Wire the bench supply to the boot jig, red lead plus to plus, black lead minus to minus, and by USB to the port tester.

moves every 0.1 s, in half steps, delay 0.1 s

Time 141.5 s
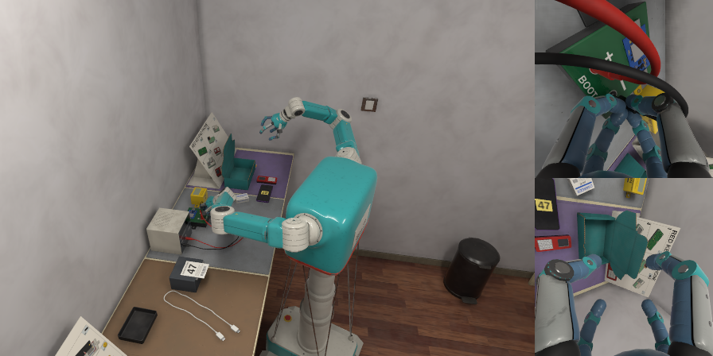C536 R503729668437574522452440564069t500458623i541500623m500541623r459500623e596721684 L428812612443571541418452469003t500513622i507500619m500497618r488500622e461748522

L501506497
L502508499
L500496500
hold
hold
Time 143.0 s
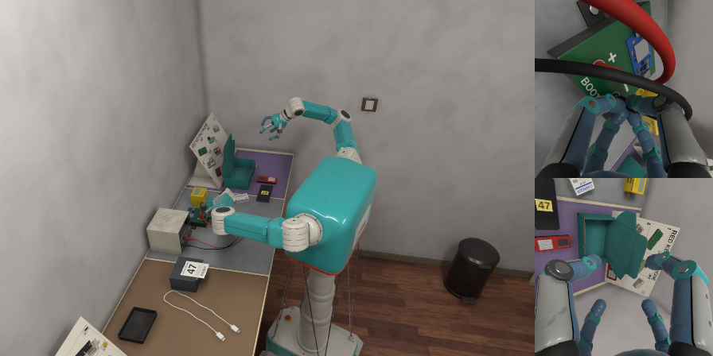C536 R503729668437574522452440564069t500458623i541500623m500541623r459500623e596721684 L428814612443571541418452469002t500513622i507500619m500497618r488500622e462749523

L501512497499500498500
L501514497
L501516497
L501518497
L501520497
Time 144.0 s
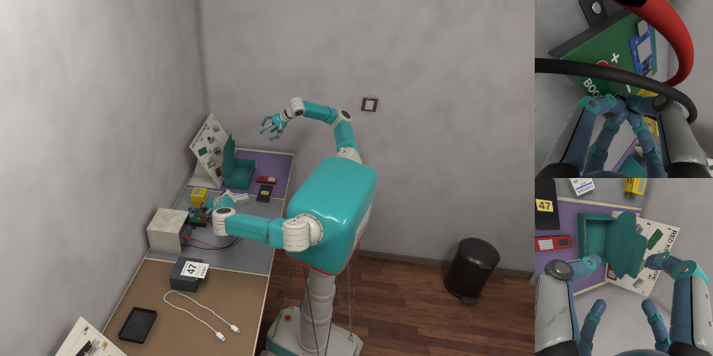C536 R504729667436574522452440564069t500458623i541500623m500541623r459500623e596721684 L428815612442570542418452468002t500512622i507500619m500497618r488500622e462750523

L500498500499500498500
hold
hold
hold
hold
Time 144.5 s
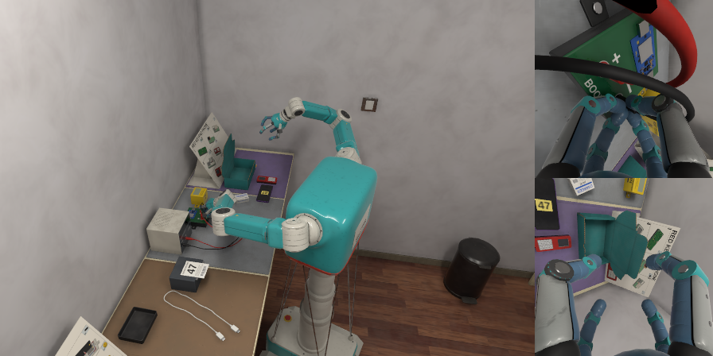C536 R503729668437574522452440564069t500458623i541500623m500541623r459500623e596721684 L428815612443571542418452468002t500512622i507500619m500497618r488500622e462750522

L499496498499500498500
L499494498t500483489i482500487m500515488r526500481
L499492498t500486492i486500491m500512492r523500485
Lt500488493i488500493m500509493r520500487
L500492500t500489494i490500494m500507495r518500489
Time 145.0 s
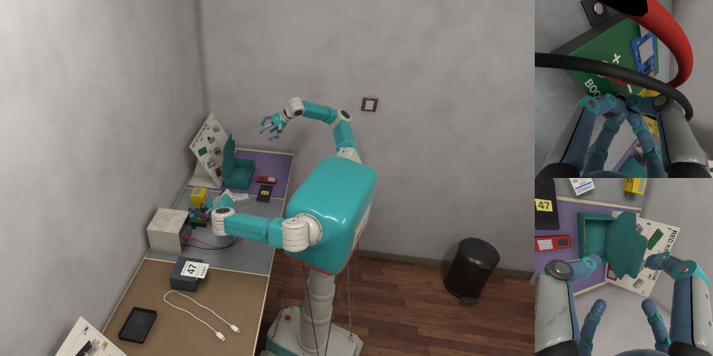C536 R503729668437574522452440564069t500458623i541500623m500541623r459500623e596721684 L428815612444571541418453469002t500513622i507500619m500497618r488500622e462750522

Lt500490495i491500495m500506496r517500490
Li492500496m500505497r515500492
Lt500491495i493500496m500505497
Lt500491495i493500496m500504497r514500492
L500492500t500496497i499500499m500498500r508500495
L500490500t500506500i511500502m500486503r495500499
Lt500512501i518500503m500479504r487500500
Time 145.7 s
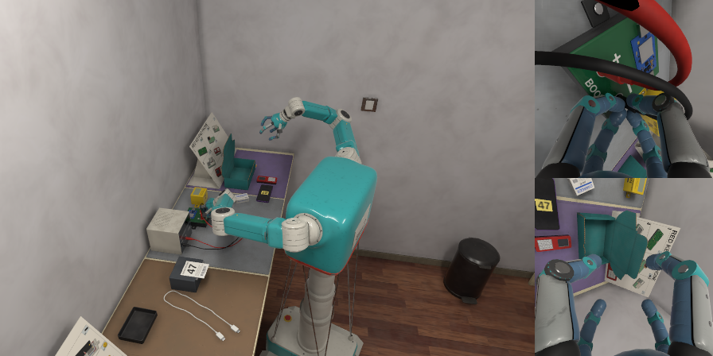C536 R503729668437574522452440564069t500458623i541500623m500541623r459500623e596721684 L428815612444572541417453469007t500514622i509500620m500494619r487500623e462750522

L500488500t500513501i517500503m500480504r485500501
L504490498t500512501i512500502r486500501
L505490497t500508500r494500501
L506488495
L509484491
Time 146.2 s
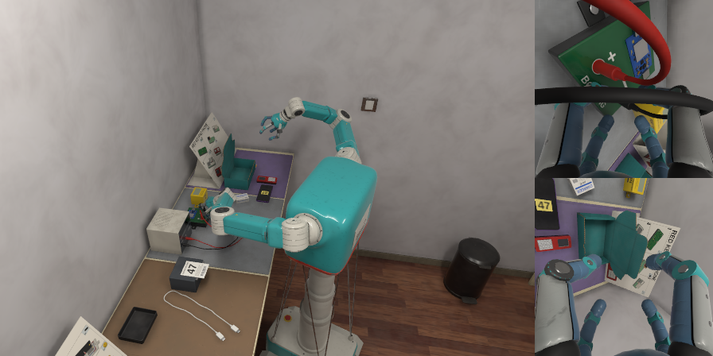C536 R503729668437574522452440564069t500458623i541500623m500541623r459500623e596721684 L428813612443571541418453469043t500530623i526500623m500474623r472500623e461749522

L516476488r501500500
L524470484t500499500
L534462477
L542456471t500498500
L544454468t500498500
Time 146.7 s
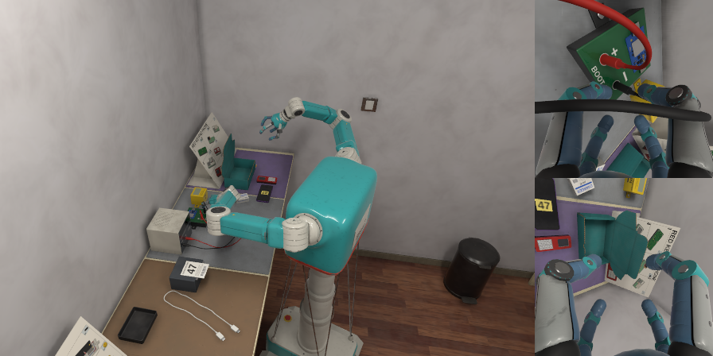C536 R503729668437574522452440564069t500458623i541500623m500541623r459500623e596721684 L434805608443571541418453469044t500530623i527500623m500473623r473500623e458745518

L544452468t500503500i504500500m500496500r496500500
L543448470
L537446476i504500500
L528448480t500501500m500498500
L520456486t500499500
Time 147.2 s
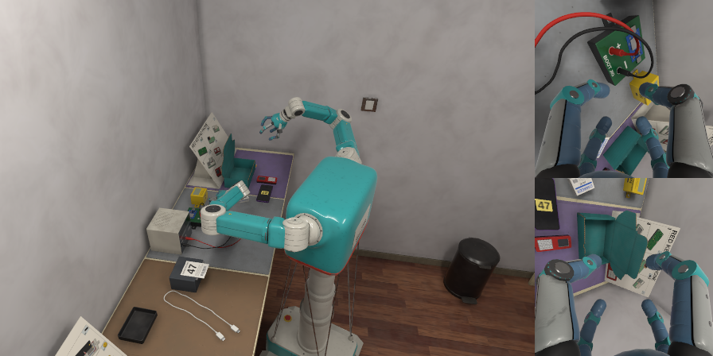C536 R503729668437574522452440564069t500458623i541500623m500541623r459500623e596721684 L445792600443571542418453468050t500532623i531500623m500469623r469500623e454737511

L510474493
L504490498498500501500
hold
hold
L507490481498500496500t500508500i508500500m500492500r491500500
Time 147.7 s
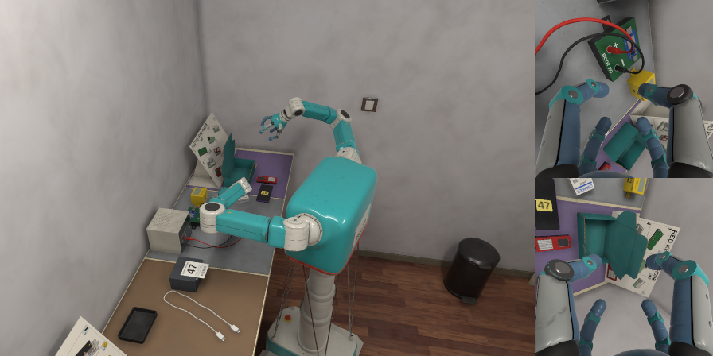C536 R503729668437574522452440564069t500458623i541500623m500541623r459500623e596721684 L446788599443571541418452469049t500531623i531500623m500469623r469500623e453734510

L512480461495498494500t500511500i511500500m500489500r488500500
L516470441492496493500t500510500m500490500e489470463
L521466428489494490500e488462457
L521466415484490485500
L521470404482488482500
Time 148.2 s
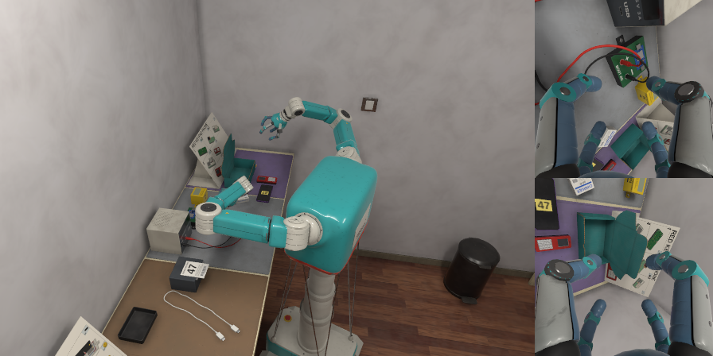C536 R503729668437574522452440564069t500458623i541500623m500541623r459500623e596720684 L450782585447578533416456469070t500542623i542500623m500459623r458500623e451728502

L514472400481490478500
L509480398480490476500
L505484395479490475500
L502488397479490470500
L499490396480492467500
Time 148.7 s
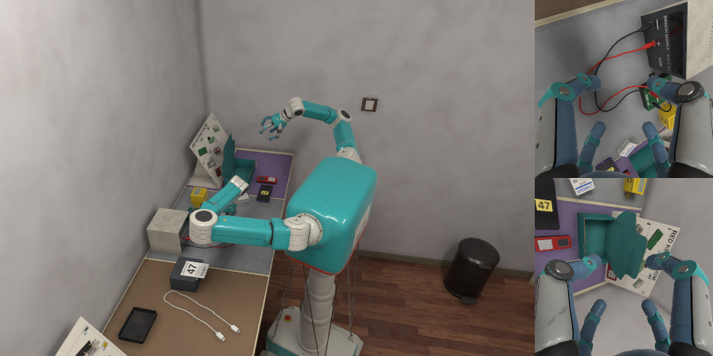C536 R503729668437574522452440564069t500458623i541500623m500541623r459500623e596721684 L453777557463592513411469467071t500542623i542500623m500458623r457500623e450720483

L499492396480494467500
L499496396481494465500
L497498397481496465500
L495500396480498463500e525488428
L497500397482500462500
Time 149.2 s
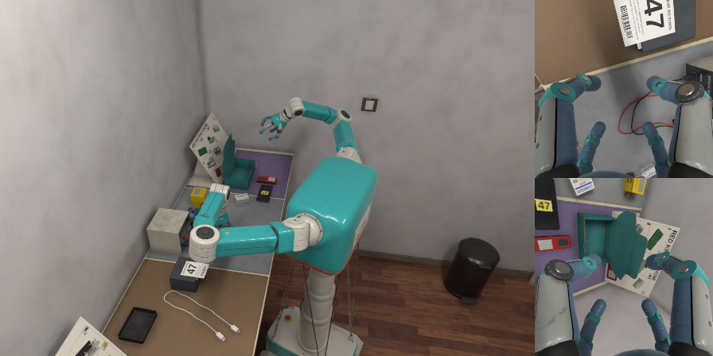C536 R503729668437574522452440564069t500458623i541500623m500541623r459500623e596721684 L453777528494600494406492466071t500542623i542500623m500458623r457500623e454717461

L499502396482502462500
L502508397482504462500
L505512398484506461500
L507516399484508461500
L510522400483508464500
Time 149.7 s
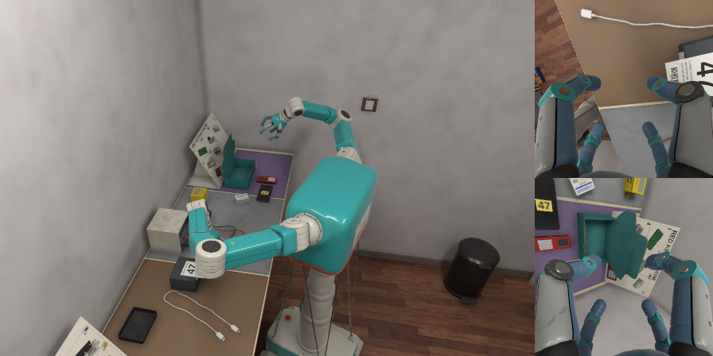C536 R503729668437574522452440564069t500458623i541500623m500541623r459500623e596720684 L454779500529593478408521468071t500542623i542500623m500458623r457500623e461717445

L515528402484510466500
L522536407484510468500
L527546412485510469500
L527554418487512473500
L530562424489512477500
